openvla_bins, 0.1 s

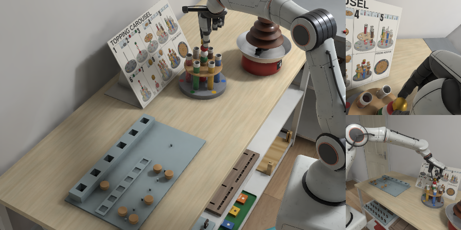R 124 -293 1969, 0 76 65, -8 -65 76, 10, tips 20 44 177, 23 88 179, 9 63 99, -14 59 88, -31 58 80. Base. Camera 1290, 0 -76 -66

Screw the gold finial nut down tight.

128 128 128 128 128 128 27 128 125 128 128 131 128 128 128 128 128 128 128 128 128 128 128 128 128
